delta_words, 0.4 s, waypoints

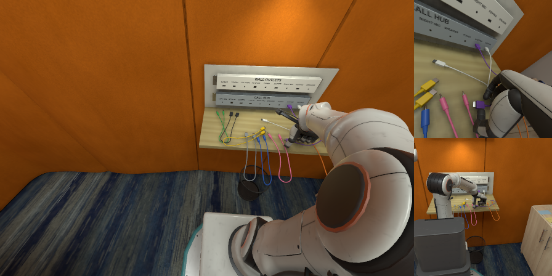R 429 541 457, -2 100 3, 76 0 65, 15, tips 25 41 154, 24 93 156, 9 61 102, -14 58 88, -31 56 81. Base. Camera 1418, 0 74 67, 100 0 0

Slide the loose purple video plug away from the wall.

R right 1 up 12 near 1 tipaway 0 close 1t499501500i499500501m500500502r500499505l501500502 B500500500
